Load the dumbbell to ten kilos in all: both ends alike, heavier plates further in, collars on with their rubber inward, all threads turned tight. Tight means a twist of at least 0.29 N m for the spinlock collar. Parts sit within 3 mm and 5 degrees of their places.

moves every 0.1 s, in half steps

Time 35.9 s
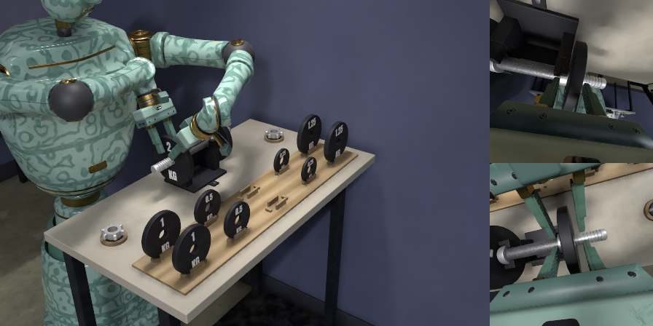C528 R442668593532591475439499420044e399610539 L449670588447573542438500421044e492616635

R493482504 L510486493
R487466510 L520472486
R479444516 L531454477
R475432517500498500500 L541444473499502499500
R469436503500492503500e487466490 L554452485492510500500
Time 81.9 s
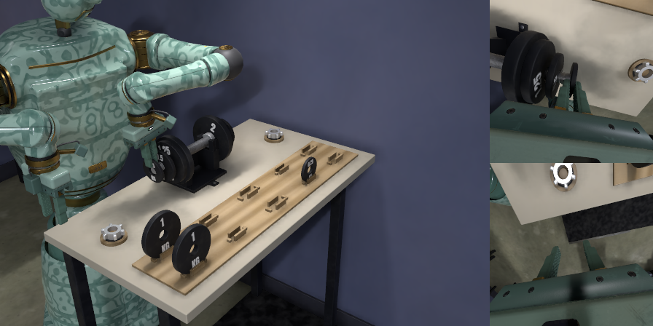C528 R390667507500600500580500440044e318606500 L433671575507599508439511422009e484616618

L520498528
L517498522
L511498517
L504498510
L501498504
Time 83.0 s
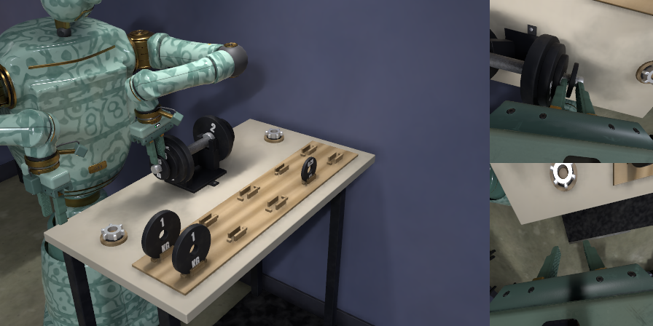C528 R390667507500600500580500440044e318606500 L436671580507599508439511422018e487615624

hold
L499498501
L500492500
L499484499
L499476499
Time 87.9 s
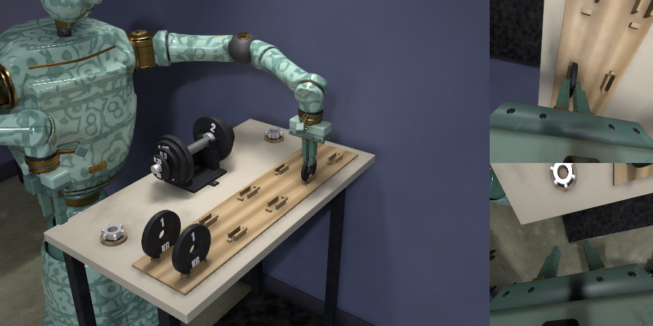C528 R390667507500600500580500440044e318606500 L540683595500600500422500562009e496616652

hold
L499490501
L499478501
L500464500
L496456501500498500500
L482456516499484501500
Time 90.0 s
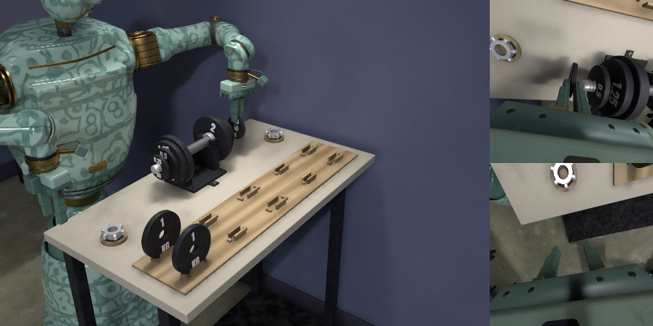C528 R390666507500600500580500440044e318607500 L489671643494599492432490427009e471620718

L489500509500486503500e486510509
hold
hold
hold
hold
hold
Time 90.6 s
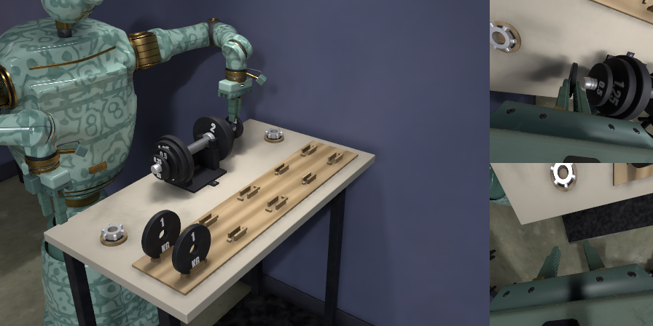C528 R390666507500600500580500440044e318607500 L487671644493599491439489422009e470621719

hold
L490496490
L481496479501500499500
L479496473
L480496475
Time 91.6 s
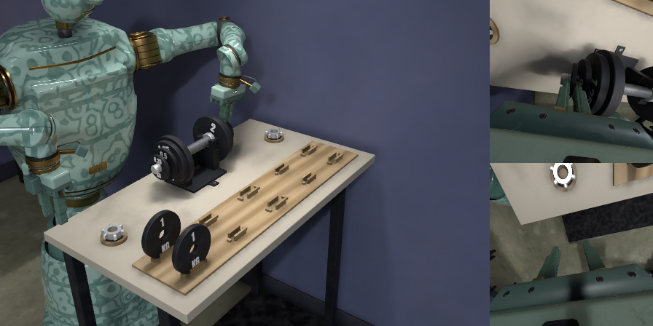C528 R390667507500600500580500440044e318607500 L480671634486599498440490421009e480618709

hold
hold
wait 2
L499498501500500500510
L499498501500500500507
hold
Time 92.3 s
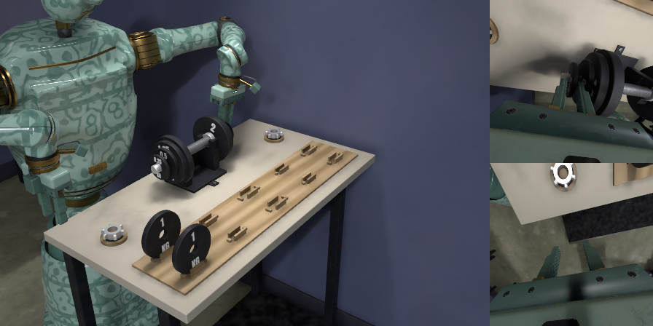C528 R390666507500600500580500440044e318607500 L480671634486599498440490421019e480618708

hold
L500500500
hold
L500494500
L500484500
L503474500
L504468501
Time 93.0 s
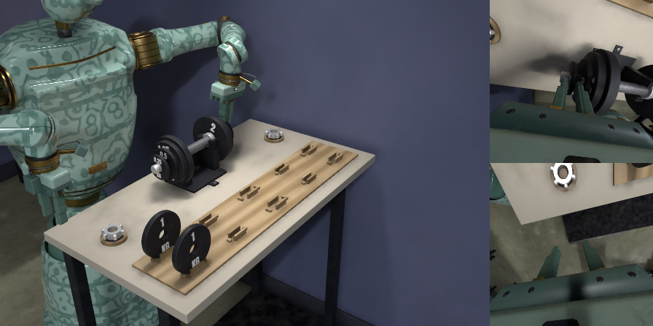C528 R390667507500600500580500440044e318607500 L480668634486599498440490421016e480617708

R504502507 L513472510499514499500
R516510518 L526484522497538497500
R527516532 L539498538499556496500
R534522542 L550510549497562494500
R541526549 L557518556497562494500
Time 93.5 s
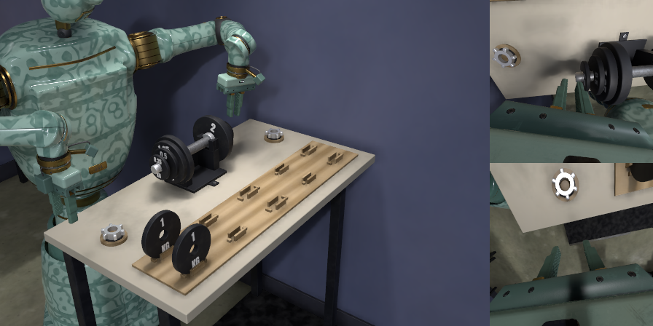C528 R395670513499600500580500439044e324608499 L488665641488599500416490447016e477618712

R546528553499500499500 L563524564497562494500
R546528553 L567530566497562494500
R544528552 L568534567496562493500
R541526549 L567536566496562493500
R536522544501502499500e533510501 L563534564497562494500e482514516
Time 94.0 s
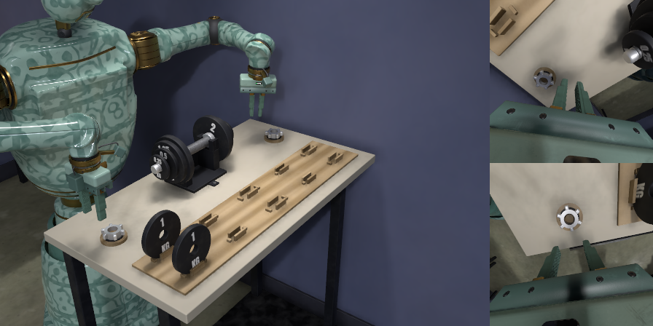C528 R407677526500600499580500439044e341612499 L506673658493600502400493500016e470619719

R529518534e538512507 L557532556497562494500
R517512522 L550528546496562493500
R510508513 L539524538496562493500
L524512524496558493500
L513506513497544494500
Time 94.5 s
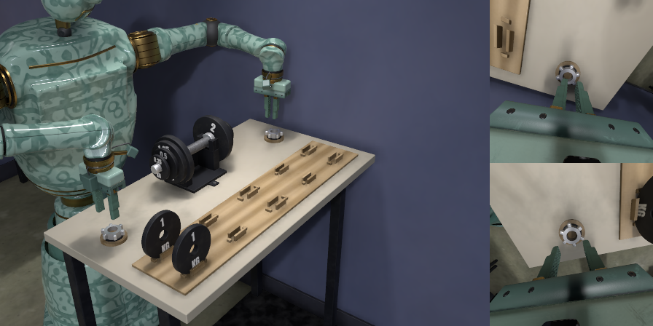C528 R412681532500600500579500439044e347614500 L518680669499600500415499553016e467621721

L504502504500522497500
hold
hold
hold
hold
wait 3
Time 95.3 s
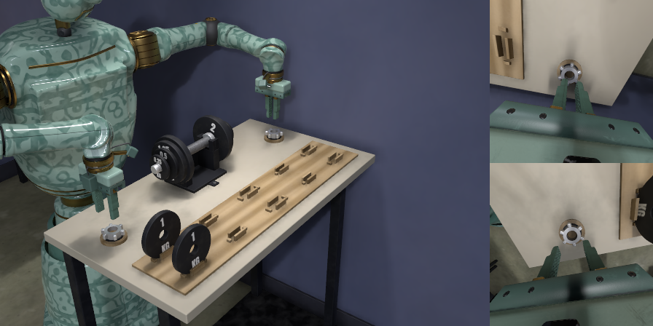C528 R411681532500600500579500439044e347614500 L518680670500600500421500561016e467621721

R503510503500498500534 L504510501500500500540
R504524504 L506524503500500500540
R507540504 L504544501500500500540
R504550504 L504554501499500499523
R500552503 L501552501
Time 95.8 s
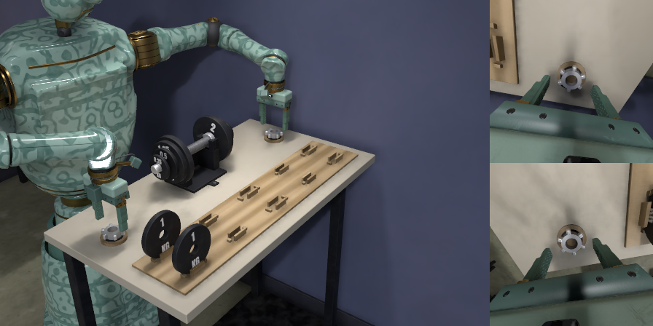C528 R413690533500600500580500439078e349618501 L520690670500600500421500561078e468621720

R499544501 L499546501
R500532500 L499534501
R499522501 L500522500
R500510500 L500510500
hold
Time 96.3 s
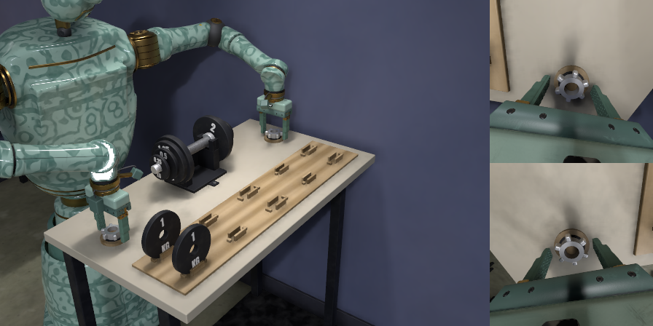C528 R413696533500600500579500439078e350623501 L520697670500600500421500561078e470621719

hold
R499500501
R499500501500500500460 L499498499500500500460
R497500500500500500460 L499498499500502500460
R499498499500500500460 L500498500500502500460
R500498500500500500460 L500500500500500500460
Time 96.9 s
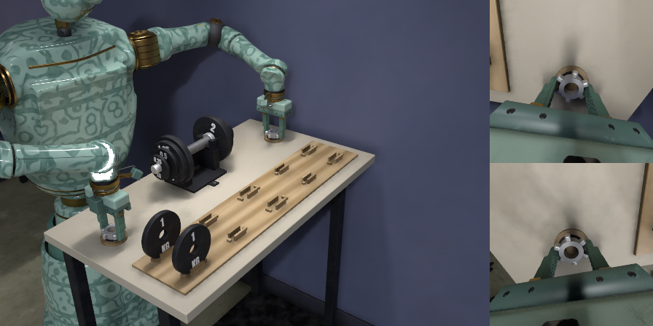C528 R413696532500600500580500439052e350623501 L520697670500600500421500562052e470621719

R500498500500500500460 L500500500500500500460
R500498500500500500460 L499500501500500500460
L499498501
R500488500 L499490501
R499476501 L500478500
R499464501 L500464500
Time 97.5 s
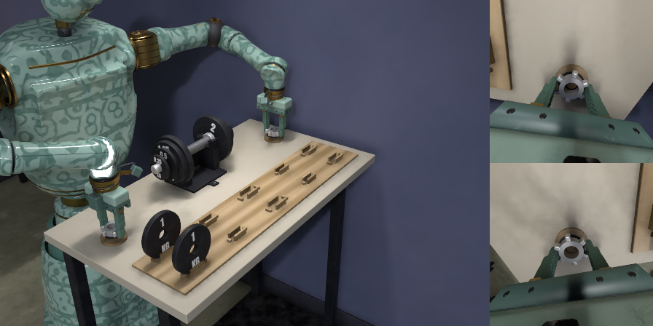C528 R413694532500600500580500439052e350622501 L520695670500600500421500562052e469621719

R500458503500498497500 L497456500500496503500e496502501
R507460513511496486500 L489458497504482518500e514500489
R514464528525494471500 L480464492507468535500
R520472539534490463500 L473468488510462544500
R523476548539488457500 L467472485510460547500
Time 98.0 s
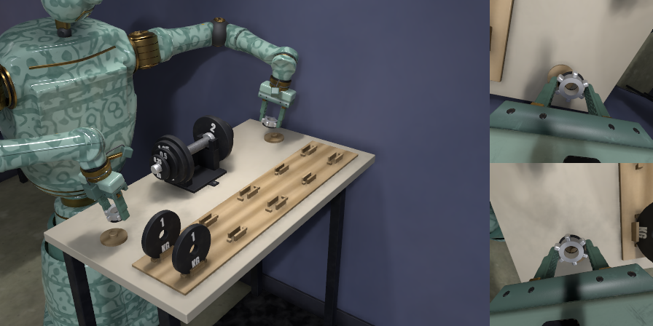C528 R416684539521596518582493444052e341623499 L515684668475597503412476541052e474620715

R525478555541488456500 L463476481509458545500
R525480561542488454500 L460480478509458545500
R525482563542488454500 L459484476509458545500
R526484565541488453500 L459484473509458545500
R526486565541488453500 L457486472509460545500
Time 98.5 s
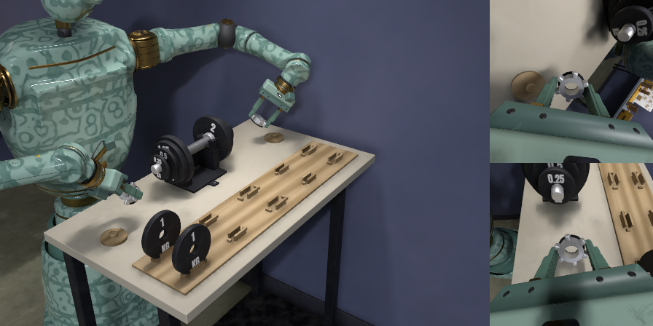C528 R423680555551567554583479448052e328638501 L505680662438578493422438504052e481619707

R523488562542488454500 L456488471509460545500
R519488558542490454500 L457488469509458545500
R517488554541490453500 L460490469509458545500
R515488545539490454500 L460490469507458544500
R512490537539490457500 L463492469507458544500
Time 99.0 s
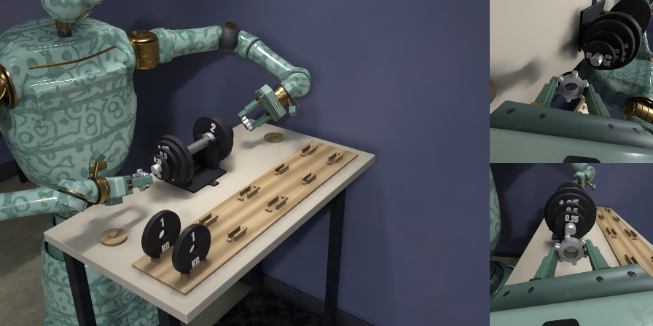C528 R428677567562524575577466447052e323660511 L494678654419552473454415476052e482621705

R507490527531492466500 L464492471507458544500
R503492517520496477500 L467492471509458545500
R500494508508498489500 L473492473509458545500
L476494476509458545500
L481494479509458542500
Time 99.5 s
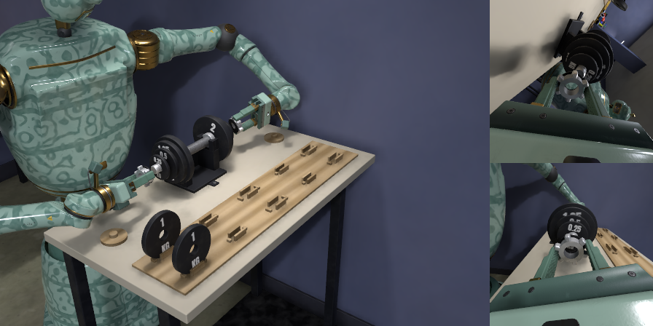C528 R429675571561500579573461444052e323671520 L487676647419521444504409460052e480623708

L486494480509458542500
L493494485507458544500
L498494490507462541500
L500496497506476525500
hold
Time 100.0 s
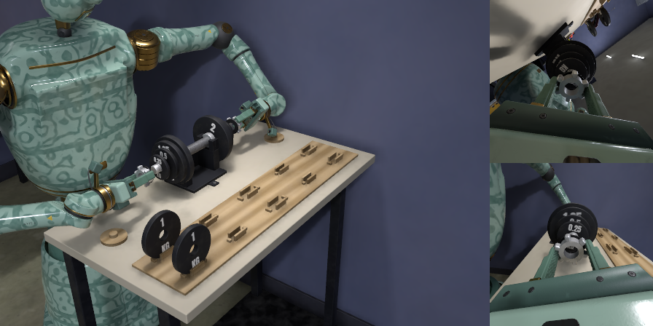C528 R429675571561501579573461444052e323671520 L485675643439500421549422462052e476622713

L497500500
hold
hold
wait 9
R501498504501500499500 L499498496
R506498508 L496500493499500499500
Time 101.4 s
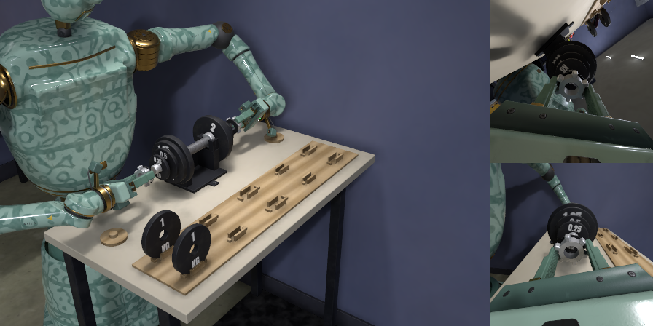C528 R429675571561500579573461444052e324671520 L485675643439501421548421462052e476622713

R513496515503500500500 L491500486
R517496520 L489500483
R516498518 L487498485
R510498515 L489498486
R509498514 L489498486
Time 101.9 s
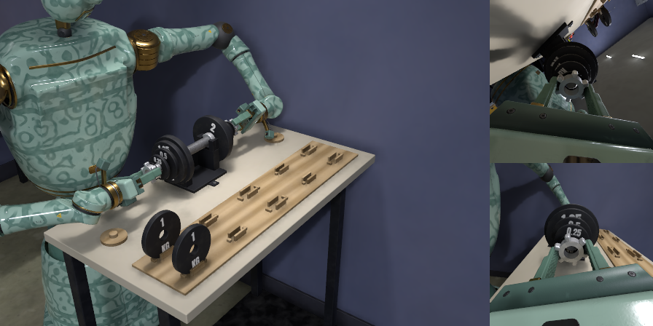C528 R433675575561499579573461443052e328673521 L482676639439500421548421462052e476622713

R510498515 L489498486
R510500518 L490498490
R511502520 L493498493
R503502511 L493498493
hold
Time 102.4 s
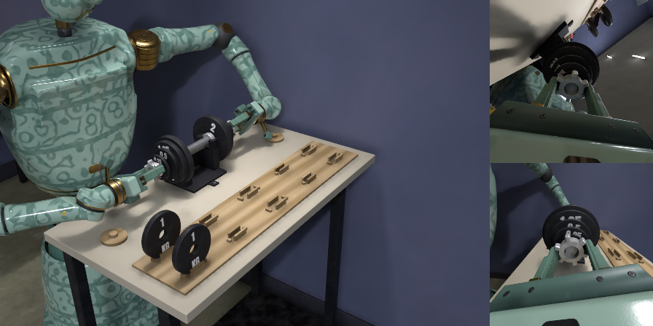C528 R435675577561499579573461443052e329673522 L481676637438501421548421462052e476622713

L493498493499500501500
hold
hold
R501504507529498537500 L496498496471500463500
R500504506556498574500 L497498497443500427500
R499504504569498590500 L497498497431500410500
